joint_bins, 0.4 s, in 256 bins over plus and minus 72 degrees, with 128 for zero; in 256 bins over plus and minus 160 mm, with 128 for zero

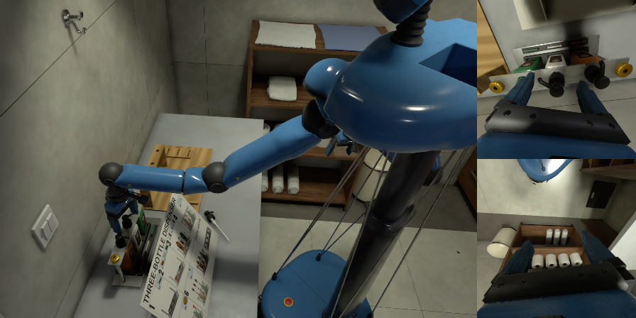R joints 5 -39 143 0 -90 22, 250 -230 959, 24 -2 -97, 45 89 9, 94. L joints 52 46 53 0 -99 -25, 455 691 1004, 0 0 -100, -45 89 0, 83. Torso joints 775. Base. Camera -352 888 1979, 56 -49 -67, -64 -77 2

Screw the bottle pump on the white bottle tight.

128 128 128 128 128 128 255 128 128 126 128 130 208 116 128 128 128 128
